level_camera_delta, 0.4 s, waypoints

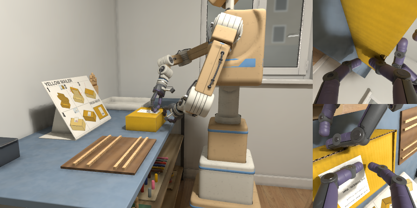R -14 270 1302, -28 84 -47, -41 -55 -73, 8, tips 0 -11 145, 0 13 146. L 55 314 1315, -37 45 81, -60 -78 15, 13, tips 0 15 146, 0 -14 147. Base. Camera 362, 0 18 98, 100 1 0

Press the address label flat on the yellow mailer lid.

R492472514500500499515t500488503i500500500 L499500500500500500501t500501501i500500500 B500500500
